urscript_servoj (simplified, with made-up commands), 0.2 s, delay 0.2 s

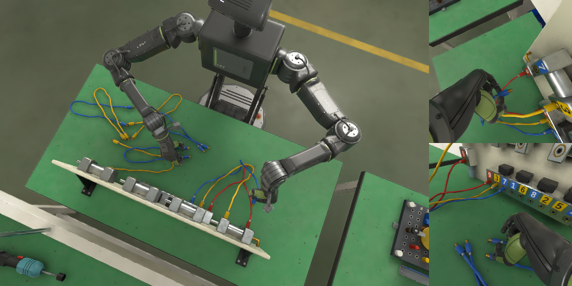R joints 71 48 -84 107 -107 43 -129, 473 -66 893, -23 45 -87, 93 35 -6, 14, tips 17 27 107, 17 68 108, 6 44 74, -10 40 66, -21 39 60. L joints 102 53 -88 95 -96 94 -39, 543 275 1049, 31 -51 -80, 0 -84 54, 2, tips 18 -35 106, 18 -57 108, 7 -46 62, -10 -44 55, -22 -42 50. Torso joints 400. Base. Camera 642 158 2110, -22 -9 -97, -39 92 0
right: servoj([1.2469, 0.8421, -1.4716, 1.8723, -1.8675, 0.7428, -2.2585])
right: rq_move(218)
right: set_thumb([0.017, 0.027, 0.107])
right: set_index([0.017, 0.068, 0.108])
right: set_middle([0.006, 0.044, 0.074])
right: set_ring([-0.010, 0.040, 0.066])
right: set_little([-0.021, 0.039, 0.060])
left: servoj([1.7790, 0.9319, -1.5375, 1.6561, -1.6728, 1.6343, -0.6840])
left: rq_move(250)
left: set_thumb([0.018, -0.035, 0.106])
left: set_index([0.018, -0.057, 0.108])
left: set_middle([0.007, -0.046, 0.062])
left: set_ring([-0.010, -0.044, 0.055])
left: set_little([-0.022, -0.042, 0.050])
set_torso([0.400])
set_base([0.000, 0.000, 0.0000])

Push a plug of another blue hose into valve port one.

right: servoj([1.1962, 0.8307, -1.4825, 1.8209, -1.7467, 0.6371, -2.5400])
right: set_thumb([0.017, 0.026, 0.107])
right: set_little([-0.021, 0.039, 0.059])
left: servoj([1.7565, 0.9037, -1.5638, 1.4964, -1.6681, 1.5552, -0.7837])
left: rq_move(255)
left: set_thumb([0.019, -0.048, 0.098])
left: set_index([0.021, -0.043, 0.099])
left: set_middle([0.007, -0.045, 0.063])
left: set_ring([-0.010, -0.043, 0.056])
left: set_little([-0.022, -0.042, 0.051])
set_torso([0.401])
set_base([0.000, 0.000, -0.0002])
